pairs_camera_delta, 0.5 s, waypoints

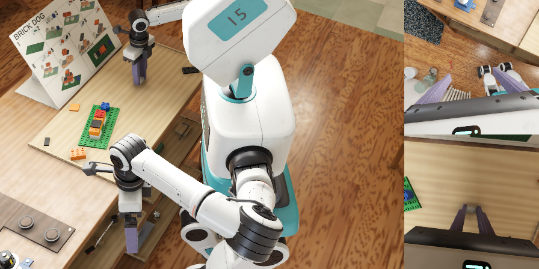R -230 -207 1945, -7 67 74, 50 -62 61, 30. L -165 209 1245, -7 67 74, -8 -74 67, 128. Base. Camera 1338, 7 -67 -74

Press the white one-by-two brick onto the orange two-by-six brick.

R: position x=-4 y=-15 z=-38 rotation rx=-0.2 ry=+1.6 rz=+1.9 grip=-30 | L: position x=+0 y=+0 z=+0
